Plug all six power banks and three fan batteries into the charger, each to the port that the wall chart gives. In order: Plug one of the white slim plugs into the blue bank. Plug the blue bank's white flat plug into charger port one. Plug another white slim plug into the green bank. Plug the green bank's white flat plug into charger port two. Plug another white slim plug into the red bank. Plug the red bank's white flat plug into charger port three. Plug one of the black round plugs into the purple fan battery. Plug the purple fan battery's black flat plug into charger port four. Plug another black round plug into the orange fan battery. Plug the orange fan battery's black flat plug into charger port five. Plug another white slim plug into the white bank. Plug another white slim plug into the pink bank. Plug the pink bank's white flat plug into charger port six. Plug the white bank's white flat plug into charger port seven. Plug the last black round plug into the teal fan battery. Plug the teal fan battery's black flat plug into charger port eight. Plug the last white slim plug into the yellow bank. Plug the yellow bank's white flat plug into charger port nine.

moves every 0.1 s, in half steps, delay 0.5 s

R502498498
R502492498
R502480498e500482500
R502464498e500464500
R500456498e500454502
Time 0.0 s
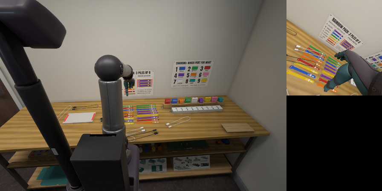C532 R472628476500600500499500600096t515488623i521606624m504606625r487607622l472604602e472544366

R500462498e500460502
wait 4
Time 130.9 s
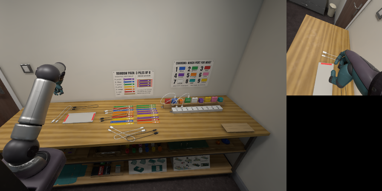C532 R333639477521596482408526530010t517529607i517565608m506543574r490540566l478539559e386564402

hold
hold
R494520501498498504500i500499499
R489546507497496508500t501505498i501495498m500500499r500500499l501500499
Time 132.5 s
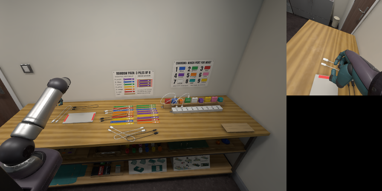C532 R318672482505596473402510517006t518532606i518563607m506543574r490540566l478539560e380589418

R500510498498500502500
R502502498
hold
hold
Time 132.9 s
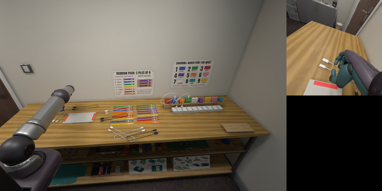C532 R312689485498594467400501509007t518532606i518563607m506544574r490540566l478539560e373611425

hold
hold
R506498495 B501501500
R510498495 B501503500
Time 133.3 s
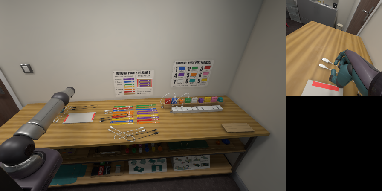C532 R311692485497594466400500508007t518532606i518563607m506544574r490540566l478539560e371616426

R515498493 B502506500
R519498490 B503508500
R525498490 B504510500
R531498487 B504512500
R535496487 B504513500
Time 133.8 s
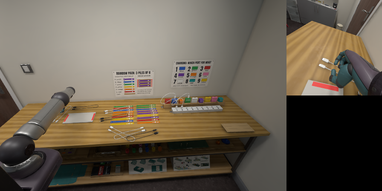C532 R311692485497594466400500508007t518532606i518563607m506544574r490540566l478539560e370617426

R537496485 B505514500
R539498483 B505514500
R539498484 B505514500
R539498484 B505514500
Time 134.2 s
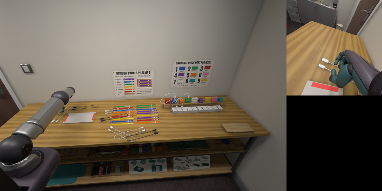C532 R310692486497594466400500508007t518532606i518563607m506544574r490540566l478539560e370615427

R539498484 B505514500
R535500485 B504513500
R533498487 B504511500
R527496488 B503508500
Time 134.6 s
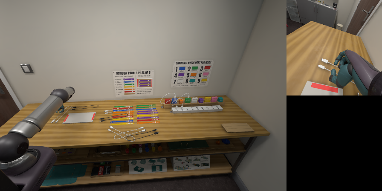C532 R310692486497594466400500508007t518532606i518563607m506544574r490540566l478539560e370612428

R523498490 B503506500
R517498492 B502505500
hold
hold
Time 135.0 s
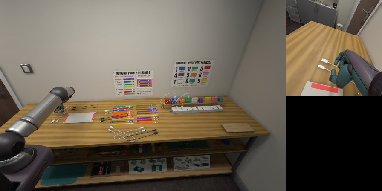C532 R310692486497594466400500508007t518532606i518563607m506544574r490540566l478539560e369609429

hold
R504498498
hold
hold
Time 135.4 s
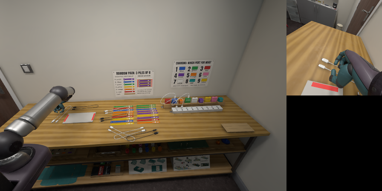C532 R310692486497594466400500508007t518532606i518563607m506544574r490540566l478539560e369608430

R497506488496500504500
R492516479491500509500
R487530463483500516500
R484542455480500520500
R486552453480500522500
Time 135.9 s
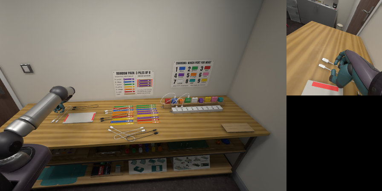C532 R311692485497594466400500508007t518532606i518563607m506544574r490540566l478539560e369608430

R486560459482500520500
R491558471
R496552482493500507500
R503534490496496502500
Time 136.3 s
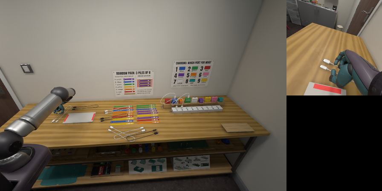C532 R310694483494592462400497508007t518532606i518563607m506544574r490540566l478539560e370610430

R509518493498490500500
R516506495500482498500
R522502496499478494500
R518504496500480482500
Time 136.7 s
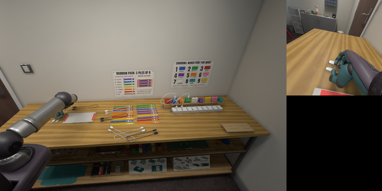C532 R307703476485587453401487509007t518532606i518563607m506544574r490540566l478539560e372620430

R512506497502488474500
R504504498502494476500
R502502498
Rt500499500
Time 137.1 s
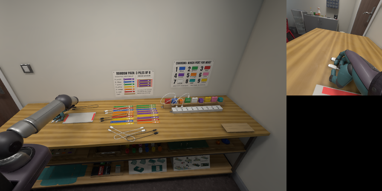C532 R308707475486586451401487505007t518532606i518563607m506544574r490540566l478539560e370624431

hold
hold
Rt499499501i499500500
R502498498t500504500i500495500
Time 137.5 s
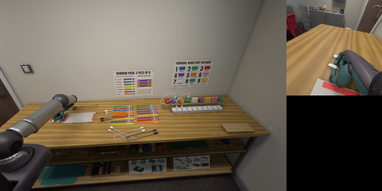C532 R310708475499587450400497497007t518532606i518563608m506544574r490540566l478539560e365623432

R502494498
Rt500504500
Rt499500500i500499500
Rt500505497i501494496m500500499r500500498l501500499
Rt502512493i503487492m500500497r500500497l501500497
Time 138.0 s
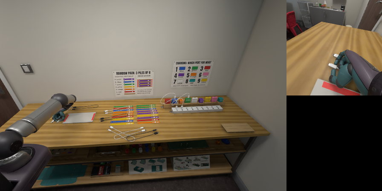C532 R311708475502587450400500496007t518531606i518563607m506544574r490540566l478539560e364623432

Rt503517490i504483489
Rm500500497r500500497l501500497
R500496498t502517490i502482489m500500497r500500497l501500497
R500494498m500500497r500500497
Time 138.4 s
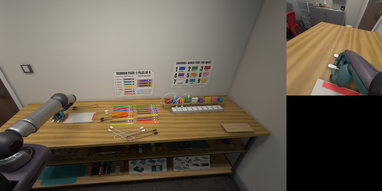C532 R311708475502587450400500496003t517534606i518560608m506543574r490540566l478539560e364622432

R502488498m500500497r500500497l500500498
R502480496t502518489m500500497r500500497l500500498
R502480498
R502484498m500500497r500501498l500501498
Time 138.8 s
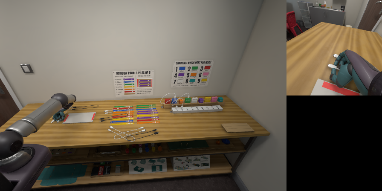C532 R311708475502587450400500496001t518535606i518559607m506544570r490540563l479539556e364622432

hold
hold
Rm500501498r500501499l500501499
hold
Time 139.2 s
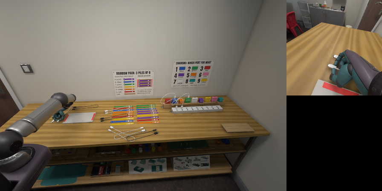C532 R311706475502587450400500496001t518535606i518558608m506544567r490540559l479539553e364621432

hold
R500472498r499501499l500501500
R500442498
R502402498500498500500
R502374496502498498500
R502356496506496495500
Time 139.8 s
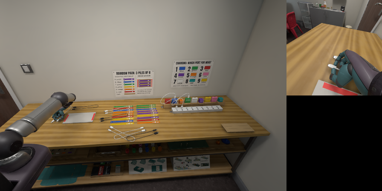C532 R311705475502587450400500496002t518535606i518558608m506544563r490541557l478541551e365620432

R503348494511492491500
R505346491517488488500
R505344488521484484500
R507344485526480482500
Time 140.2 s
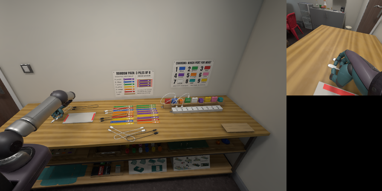C532 R311698475502587450400500496002t518535606i518558608m506545563r490542556l478542551e366615431

R507344483530476479500
R509346483534474477500
R509346483534472477500
R509346483536470479500
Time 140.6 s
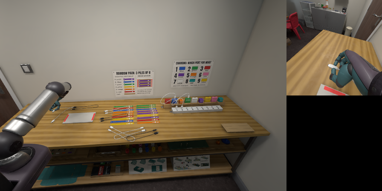C532 R311675475507589455400504493002t518535606i518558608m506545563r490542556l478542551e367597427

R511346483536470481500
R510346481536468481500e484422431
R512348479536468481500e486430429
R516348474537470483500
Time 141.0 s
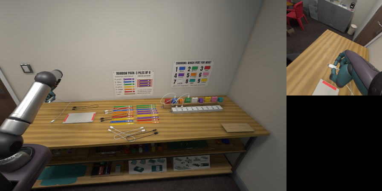C532 R313651473521593472403517483002t518535606i518558608m506545563r490542556l478542551e365577419

R523352468535474483500
R532356455531484483500
R541366442527494484500
R552376427523506484500
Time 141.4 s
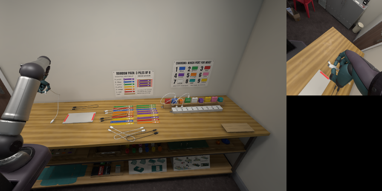C532 R314626472535594495409532472002t518535606i518558608m506545563r490542556l478542551e361562407

R557388415519512484500
R556396403520508482500
R547408391520496480500
R526426389524470478500
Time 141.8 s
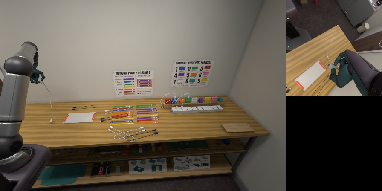C532 R318603468542589519418546467002t518535606i518558608m506545563r490542556l478542551e360551394

R509448395526448478500
R494468414524440480500
R490482437521444484500
R493492463513462491500
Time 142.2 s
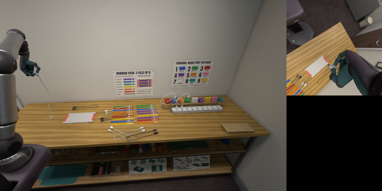C532 R326584457551582528421557476002t518535606i518558608m506545563r490542556l478542551e360542375

hold
hold
hold
hold
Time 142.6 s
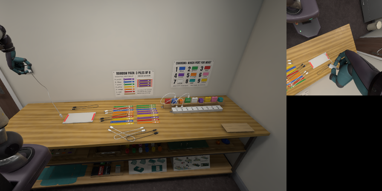C532 R329573441551570550435569469002t518535606i518558608m506545563r490542556l478542551e352536348

hold
hold
hold
B500498500
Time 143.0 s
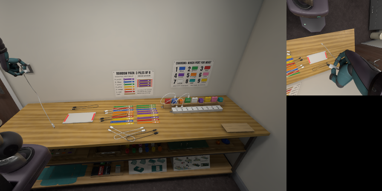C532 R327572437545565562443574464002t518535606i518558608m506545563r490542556l478542551e347536338

B500495500
B501490500
B501484500
B501479500
